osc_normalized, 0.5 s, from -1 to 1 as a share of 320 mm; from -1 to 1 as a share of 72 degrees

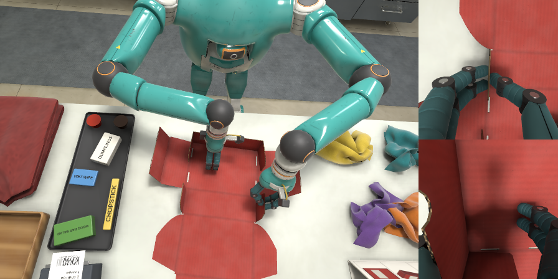R 504 -47 17, 3 1 -100, 100 -5 3, 80, tips 0 -49 145, 12 48 146, -12 49 147. L 672 100 70, 34 -7 -94, -10 -99 4, 0, tips 0 8 145, 12 -6 145, -12 -6 146. Base. Camera 807 -104 742, -44 6 -90, -2 100 7

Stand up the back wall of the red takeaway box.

[0.000, 0.000, 0.000, 0.000, 0.000, 0.000, -0.26, 0.000, 0.006, -0.002, 0.000, 0.000, 0.000, 0.000, 0.000, 0.000, -0.044, 0.004, 0.015, -0.011, -0.164, 0.000, 1.00, 0.000, 0.000, 0.000, 0.000, 0.000, 0.000, 0.000, 0.000, 0.000, 0.000, 0.000, 0.000]
